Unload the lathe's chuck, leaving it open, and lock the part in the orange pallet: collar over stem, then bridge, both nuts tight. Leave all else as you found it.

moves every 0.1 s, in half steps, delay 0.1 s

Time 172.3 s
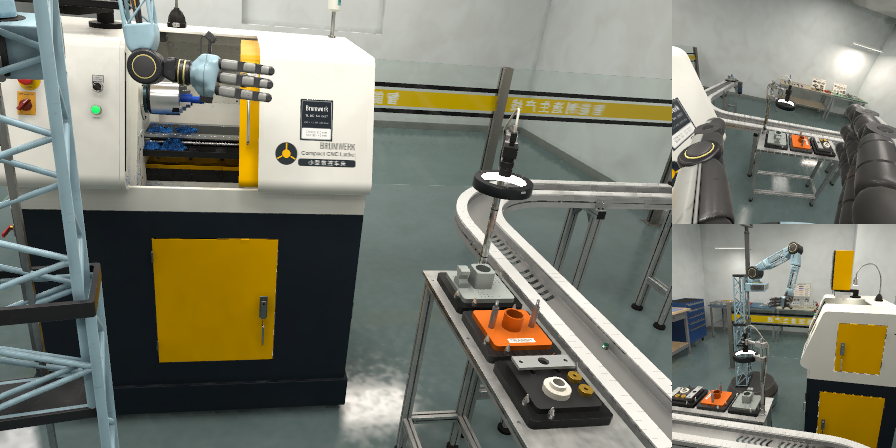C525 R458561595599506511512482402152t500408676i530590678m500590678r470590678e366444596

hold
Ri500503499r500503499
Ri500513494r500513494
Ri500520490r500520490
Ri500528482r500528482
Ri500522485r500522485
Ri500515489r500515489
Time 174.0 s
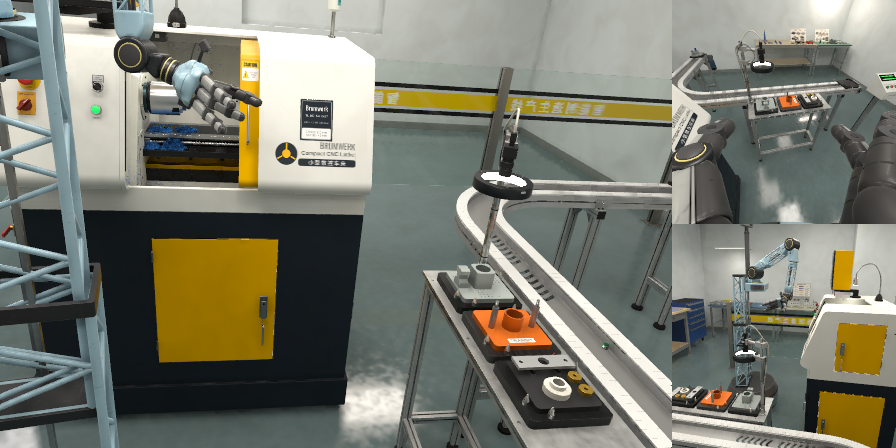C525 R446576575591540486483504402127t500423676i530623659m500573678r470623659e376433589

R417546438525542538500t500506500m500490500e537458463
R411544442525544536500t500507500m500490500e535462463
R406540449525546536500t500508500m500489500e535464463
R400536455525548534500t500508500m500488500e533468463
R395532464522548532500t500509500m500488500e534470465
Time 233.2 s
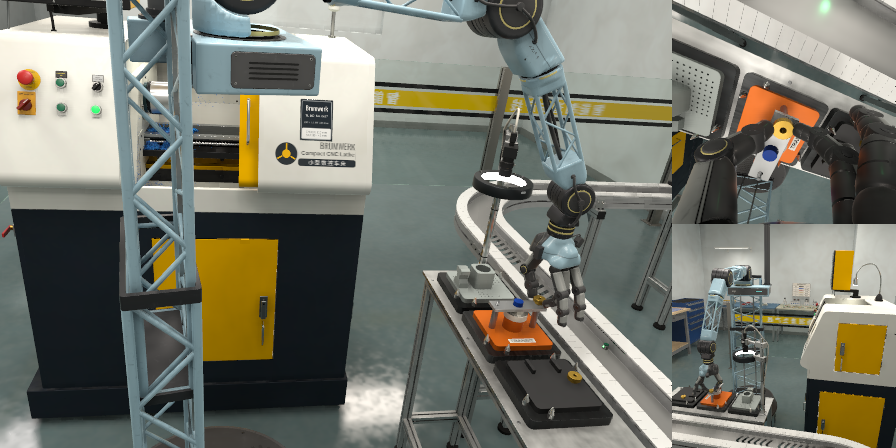C525 R642669546500600500530500405024t500474676i530595676m500521677r470594676e577505541

R500504496500612500500
R500504496500612500500
R500504496500610500500
R500504496500606500500e490516531
R500504496500576500500
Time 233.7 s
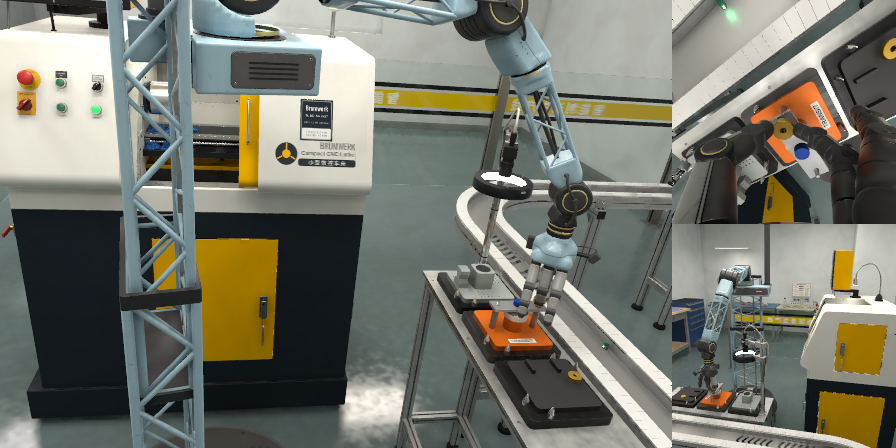C525 R642669546500600501447501415024t500475676i530595676m500521677r470594676e574506549

R500504496500538500500
hold
Rm500488496
hold
Rt500507498m500492498
R500506496498496502500t500501500m500498500
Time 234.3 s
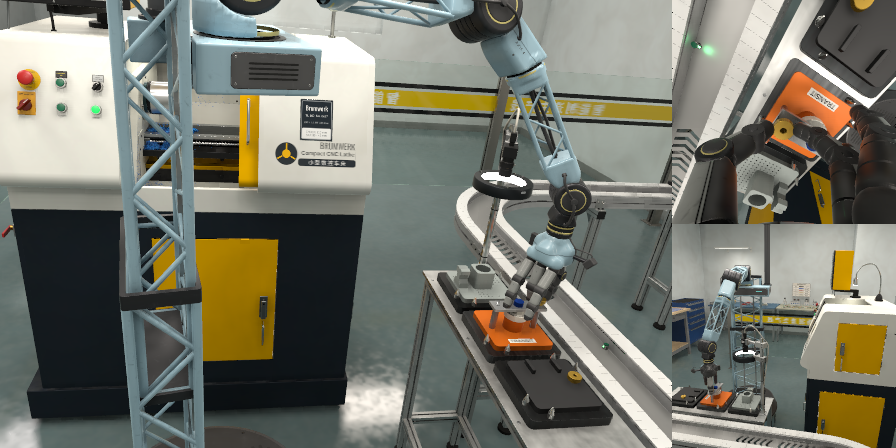C525 R642669547501600501421501438024t500475676i530595676m500522677r470594676e573507551

R500506496498484502500t500499500m500501500
R500504498500448500500
R498502498500414500500t500499500
R498500500500396500500t500499500m500501500
R496500502500392500500t500497500m500503500
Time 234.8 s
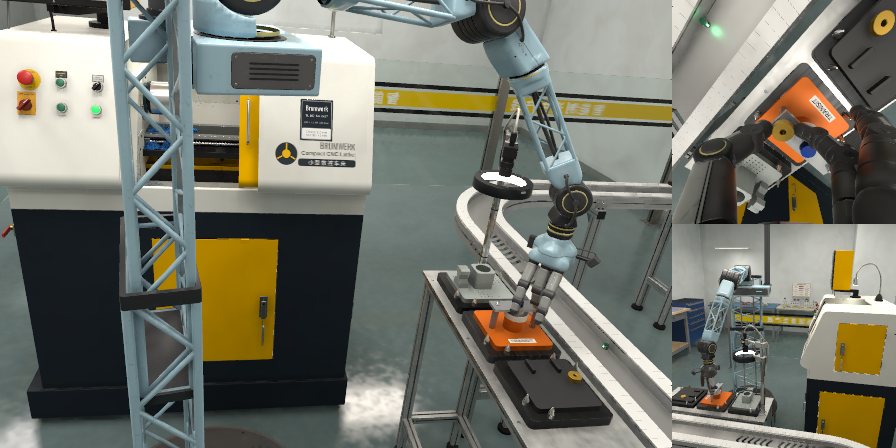C525 R642670546500600500453500412028t500472676i530595676m500523678r470594676e575507547

R496500502500390500500t500496499m500504500
R500498500500390500500
R500492500500388500500t500499500i500510495m500503500r500510495
R500486502500386500500i500517491r500517491
R500484502502386500500i500520488r500517491
